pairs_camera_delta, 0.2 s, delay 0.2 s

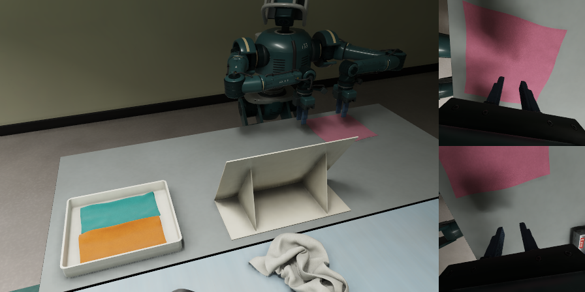R 363 -118 1539, 2 85 53, 29 50 -81, 33. L 555 -152 1584, 3 85 52, 29 49 -82, 33. Base. Camera 807, -2 -85 -53

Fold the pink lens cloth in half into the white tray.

R: position x=+0 y=+0 z=+0 | L: position x=+0 y=+0 z=+0 | base forward=-4 left=+44 turn_left=+0.0
